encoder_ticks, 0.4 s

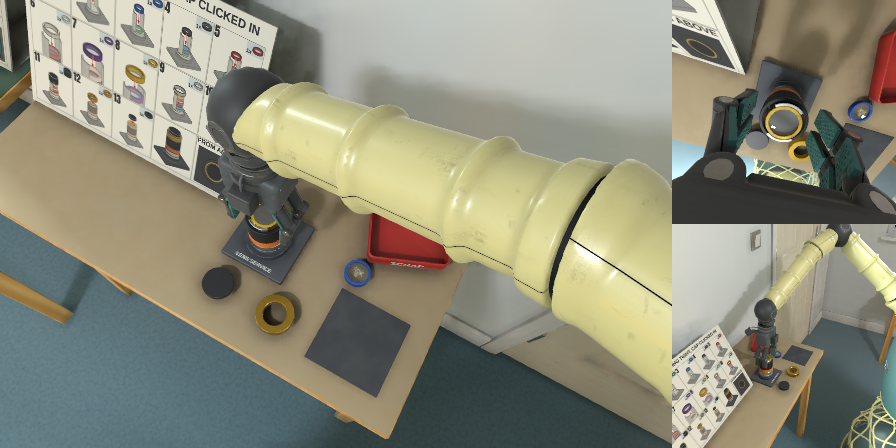R joints 131 13 51 100 -51 -61 75, 697 64 836, 0 0 -100, -21 -98 0, 72. Torso joints 413. Camera 429 -64 1460, 41 4 -91, 26 -96 8
3534,2193,2624,3191,1473,1350,2905,72,413

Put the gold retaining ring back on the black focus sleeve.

3576,2219,2636,3235,1488,1334,2917,72,412
